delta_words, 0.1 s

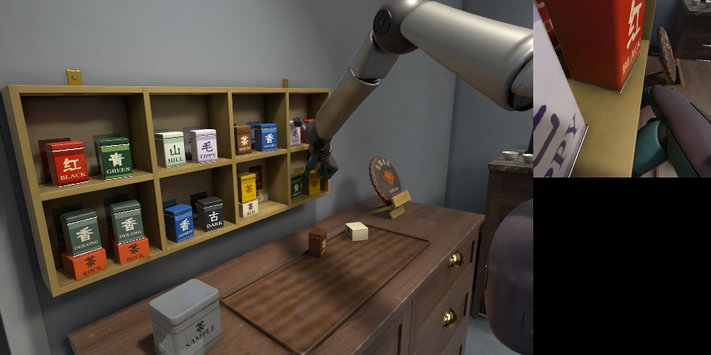R 143 238 1031, -36 81 46, 78 0 62, 58, tips 15 10 125, 24 84 126, 7 83 125, -10 41 61, -22 40 54. Base. Camera 1241, -1 22 97, 100 4 0

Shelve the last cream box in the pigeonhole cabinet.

R right 6 near 9 open 1t500500500i500501500m500500500r500500502l501500504 B500500500
